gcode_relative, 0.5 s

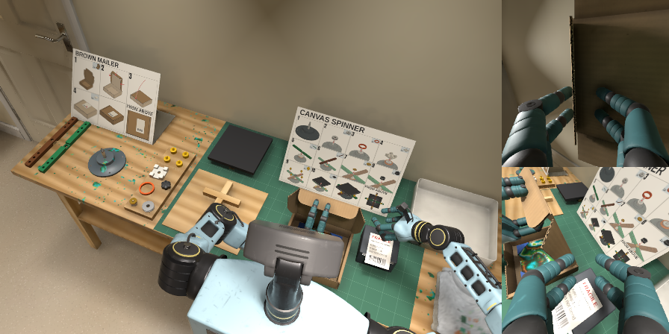R 539 -170 197, 40 67 -63, 89 -44 9, 28, tips 19 -22 131, 19 22 131, -19 22 131, -19 -22 131. L 503 16 209, 89 1 46, 46 0 -89, 30, tips 18 22 131, 19 -24 131, -19 -24 132, -19 22 131. Base. Camera -227 -53 1270, 58 25 -78, 40 -92 0

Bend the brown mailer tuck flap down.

T1 G91 G1 X0.0 Y0.0 Z0.0 A0.0 B0.0 C0.0 S27.9
T2 G91 G1 X0.6 Y-0.4 Z-2.3 A0.0 B2.4 C0.0 S11.7
T2 M100 (index) 0.0 1.1 -0.2
T2 M100 (middle) 0.0 2.6 -0.3
